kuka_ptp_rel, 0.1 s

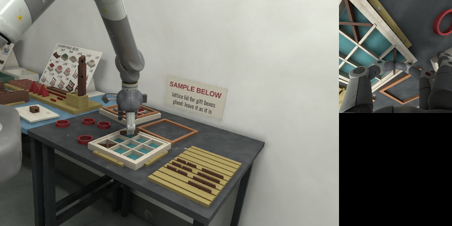R joints -20 36 13 107 -21 36 -44, 540 290 38, 9 8 -99, 26 96 11, 0, tips 0 -13 158, 30 111 168, 0 8 161, -30 110 168. Torso joints 701. Camera 175 -613 447, 49 81 -31, 87 -48 11

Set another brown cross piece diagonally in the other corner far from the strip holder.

PTP_REL {A1 0.47, A2 0.33, A3 0.40, A4 -0.26, A5 0.21, A6 0.41, A7 -0.55}
GRIP(0.6)
